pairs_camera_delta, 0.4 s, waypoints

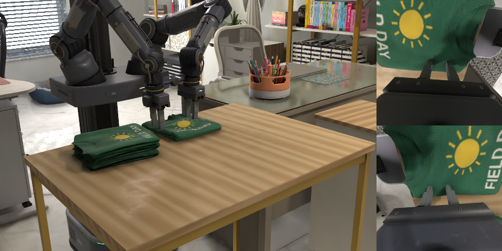R -109 -4 1596, 6 94 34, 60 24 -76, 34. L 12 -38 1682, 1 95 31, -61 -24 76, 34. Base. Camera 531, -3 -95 -32

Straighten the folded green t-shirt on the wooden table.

R: position x=+1 y=+3 z=+0 | L: position x=+0 y=+3 z=+1 grip=+1 | base forward=+0 left=+0 turn_left=+0.0
